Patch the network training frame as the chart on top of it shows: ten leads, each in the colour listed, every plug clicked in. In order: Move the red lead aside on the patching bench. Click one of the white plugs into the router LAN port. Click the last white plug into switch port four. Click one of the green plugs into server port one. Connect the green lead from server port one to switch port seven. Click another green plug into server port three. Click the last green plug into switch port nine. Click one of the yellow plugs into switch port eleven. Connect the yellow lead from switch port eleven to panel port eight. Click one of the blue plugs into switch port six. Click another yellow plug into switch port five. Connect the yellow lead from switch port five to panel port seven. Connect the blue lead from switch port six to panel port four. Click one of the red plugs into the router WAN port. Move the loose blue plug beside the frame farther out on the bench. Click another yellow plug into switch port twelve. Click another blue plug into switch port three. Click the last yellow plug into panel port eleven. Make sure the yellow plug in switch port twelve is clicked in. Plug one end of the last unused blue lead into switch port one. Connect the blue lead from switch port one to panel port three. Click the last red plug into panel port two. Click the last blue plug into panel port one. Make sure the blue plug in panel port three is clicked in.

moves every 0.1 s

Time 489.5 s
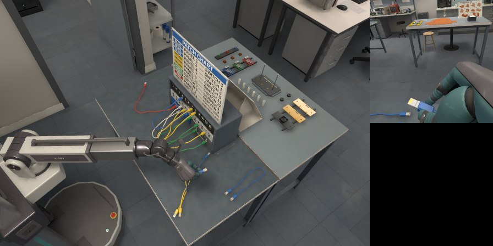C553 R516778389563573526538500408000t518536623i516560622m507532570r492528564l483531556e447748403

R491455493502502495500
R493453500502501495500
R495453503501501495500t501516494i502488497
R496453505501501495500
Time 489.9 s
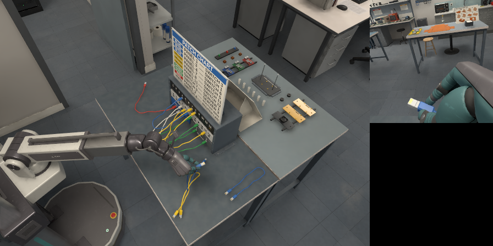C553 R513760387568568527536500407000t517536623i516559622m507532570r492528564l483531556e442733402

R496452505502501495500
R496452505502501495500
R496452505501501495500t501519492i503484495
R496453506501501495500t501522490i503481493
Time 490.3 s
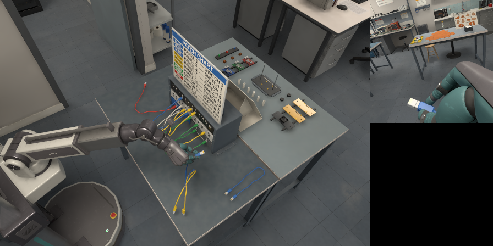C553 R511736388574562527535500406000t518536623i517560622m507532570r492528564l483531556e439717403

R496453506502501495500t502525488i504478492
R496452505502501495500t502527487i504475490
R496452505502501494500t503529485i506472488
R496454505502501494500t503530484i506470487
